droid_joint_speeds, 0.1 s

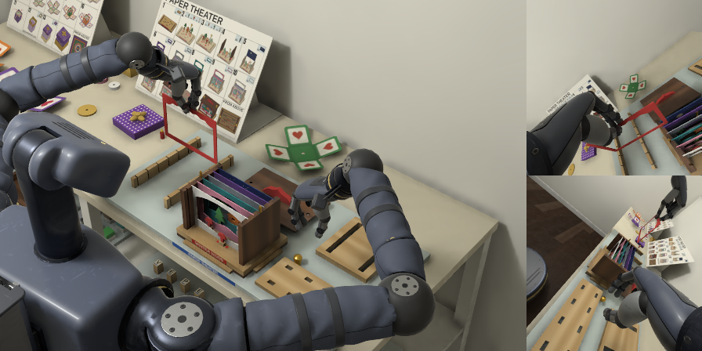R joints 97 51 -91 95 119 -65 -43, 528 -160 993, 0 0 -100, 13 99 0, 28, tips 15 25 125, 24 68 126, 6 68 125, -10 40 66, -22 39 59. L joints 98 49 -76 99 70 -79 43, 610 212 1101, 8 0 -100, -99 13 -8, 0, tips 15 -39 124, 24 -51 125, 7 -51 125, -10 -42 56, -22 -42 51. Torso joints 644. Base. Camera -488 -757 2066, 64 45 -62, 57 -82 -1

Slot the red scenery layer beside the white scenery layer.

[0.00, 0.00, 0.00, 0.00, 0.00, 0.00, 0.00, 0.70, 0.000, 0.000, 0.000, 0.000, 0.000, 0.000, 0.000, 0.000, 0.000, 0.000, 0.000, 0.000, 0.000, 0.000, 0.000, 0.17, -0.24, -0.02, 0.43, -0.01, -0.32, 0.63, 1.00, 0.000, 0.000, 0.000, 0.000, 0.000, 0.000, 0.000, 0.000, 0.000, 0.000, 0.000, 0.000, 0.000, 0.000, 0.000, -0.001, 0.000, 0.000, 0.00]
